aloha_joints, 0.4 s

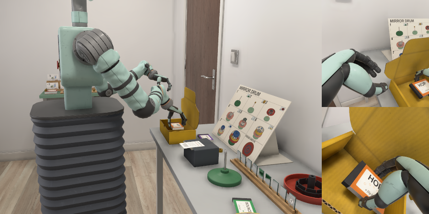R joints 38 2 -53 78 26 -100 101, 462 39 64, 0 -1 -100, 99 -14 0, 52, tips 13 6 104, 18 70 105, 3 71 105. L joints 19 19 20 96 97 -105 42, 479 257 218, -10 -74 -67, -99 14 0, 24, tips 13 -21 104, 18 -58 105, 3 -58 105. Torso joints 355. Base. Camera -92 -1267 515, 33 91 -24, 94 -34 0
[0.340, 0.333, 0.351, 1.681, 1.694, -1.840, 0.731, 0.29, 0.013, -0.021, 0.104, 0.018, -0.058, 0.105, 0.003, -0.058, 0.105, 0.663, 0.032, -0.917, 1.354, 0.447, -1.739, 1.759, 0.65, 0.013, 0.006, 0.104, 0.018, 0.070, 0.105, 0.003, 0.071, 0.105, 0.355, 0.000, 0.000, 0.000]

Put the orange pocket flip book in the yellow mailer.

[0.340, 0.334, 0.351, 1.682, 1.696, -1.841, 0.733, 0.29, 0.013, -0.021, 0.104, 0.018, -0.058, 0.105, 0.003, -0.058, 0.105, 0.671, 0.028, -0.994, 1.212, 0.383, -1.566, 1.776, 0.46, 0.014, 0.024, 0.103, 0.017, 0.058, 0.104, 0.003, 0.065, 0.104, 0.355, 0.000, 0.000, 0.000]
